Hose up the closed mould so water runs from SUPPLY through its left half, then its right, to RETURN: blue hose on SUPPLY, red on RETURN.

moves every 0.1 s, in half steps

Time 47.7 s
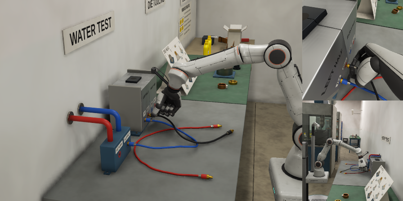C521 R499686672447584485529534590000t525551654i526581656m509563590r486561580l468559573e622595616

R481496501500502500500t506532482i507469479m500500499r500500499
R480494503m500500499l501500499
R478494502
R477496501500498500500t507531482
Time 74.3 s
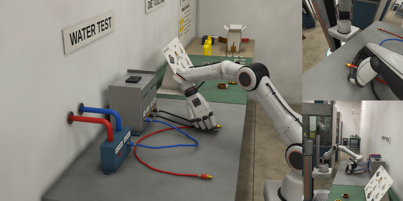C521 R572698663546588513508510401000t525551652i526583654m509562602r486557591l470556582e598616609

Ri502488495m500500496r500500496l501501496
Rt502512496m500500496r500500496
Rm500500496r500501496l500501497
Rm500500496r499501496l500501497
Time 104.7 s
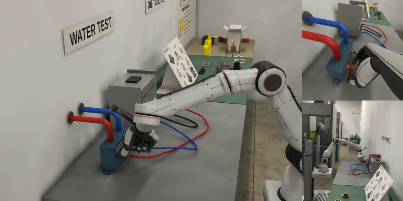C521 R472683575455589507533509594010t524544654i525589657m509562604r486557593l469556580e595599552

R553438490t500499500i500501500l501500502
R565430485t500496500i499503499l501500503
R572430479
R573434478i500502500
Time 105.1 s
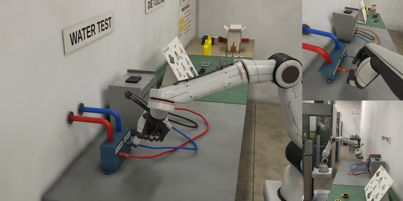C521 R486668572454589507532509594014t524541654i524592656m509562606r486557594l470556584e609592552

R566442478
R549458485
R529474493
R513490498
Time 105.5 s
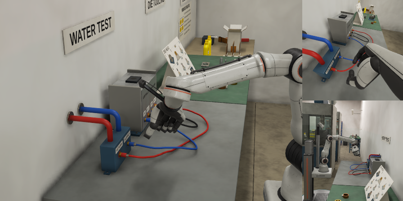C521 R496659568454589507532509594015t524540654i525592656m509562606r486557594l470556584e619589553

hold
hold
hold
hold
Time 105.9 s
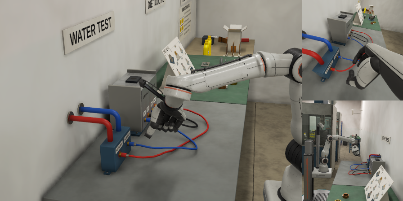C521 R497658568455589508533509594015t524540654i525592657m509562606r486557594l470556584e620589553

hold
hold
hold
hold
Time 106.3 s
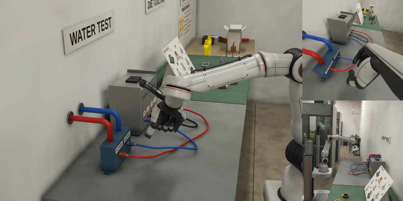C521 R497658568455589508533509594015t524540654i525592657m509562606r486557594l470556584e619589553

hold
hold
hold
hold
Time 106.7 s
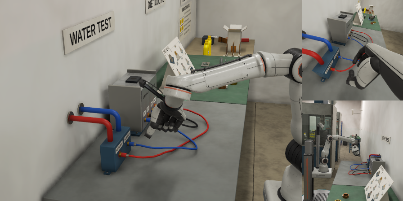C521 R497658568455589508533509594015t524540654i525592657m509562606r486557594l470556584e619589553

done
